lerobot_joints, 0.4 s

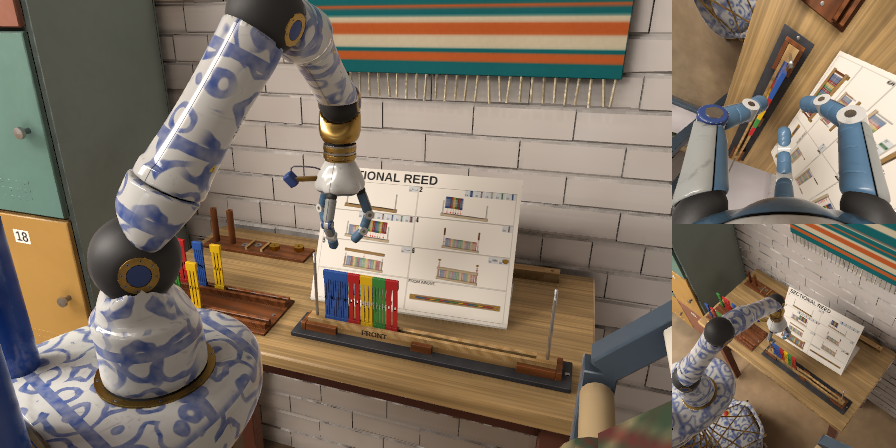R joints 26 31 43 104 -24 57 7, 492 48 207, -6 -1 -100, 94 33 -6, 42, tips 0 -29 146, 25 15 146, -25 15 147. Torso joints 585. Base. Camera -251 -632 664, 67 63 -39, 67 -74 -3
{"j1.pos": 26.4, "j2.pos": 31.2, "j3.pos": 42.6, "j4.pos": 104.4, "j5.pos": -24.3, "j6.pos": 57.5, "j7.pos": 7.4, "grip.pos": 29, "thumb_x.pos": 0.0, "thumb_y.pos": -29.1, "thumb_z.pos": 146.4, "index_x.pos": 24.7, "index_y.pos": 14.5, "index_z.pos": 146.2, "middle_x.pos": -24.9, "middle_y.pos": 14.6, "middle_z.pos": 146.6, "t1.pos": 585.0, "forward.pos": 0.0, "left.pos": 0.0, "turn_left.pos": 0.0}

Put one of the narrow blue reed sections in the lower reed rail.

{"j1.pos": 13.3, "j2.pos": 31.7, "j3.pos": 42.2, "j4.pos": 105.3, "j5.pos": -24.2, "j6.pos": 55.4, "j7.pos": 20.4, "grip.pos": 29, "thumb_x.pos": 0.0, "thumb_y.pos": -28.6, "thumb_z.pos": 146.4, "index_x.pos": 25.0, "index_y.pos": 14.6, "index_z.pos": 146.2, "middle_x.pos": -25.2, "middle_y.pos": 14.7, "middle_z.pos": 146.7, "t1.pos": 585.0, "forward.pos": 0.0, "left.pos": 0.0, "turn_left.pos": 0.0}
